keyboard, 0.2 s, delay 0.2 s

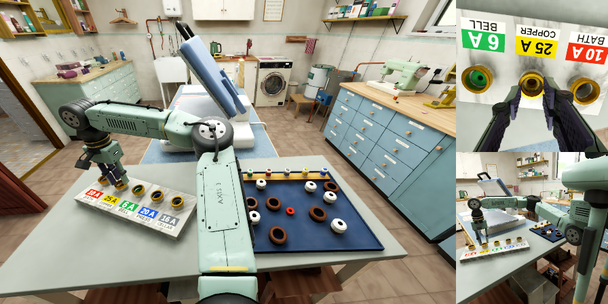R -384 428 411, 0 100 0, -98 0 21, 30. Base. Camera 502, 0 60 80, 100 0 0

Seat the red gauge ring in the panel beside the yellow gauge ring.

> d20 r20 s4 z9
